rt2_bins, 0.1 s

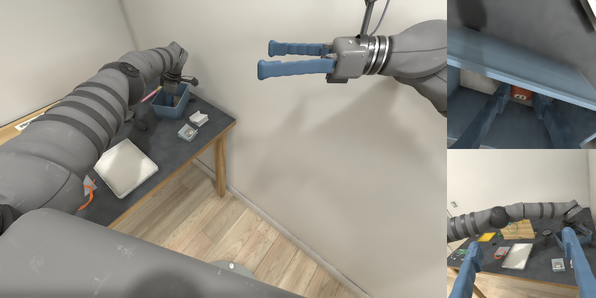R 492 43 416, 0 99 -17, 99 -2 -17, 124. L 692 466 25, -5 30 -95, -97 -25 -3, 36. Camera 91 21 619, 58 17 -80, 29 -96 0

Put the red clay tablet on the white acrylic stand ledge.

0 128 128 128 128 128 128 0 128 128 130 128 128 128 192
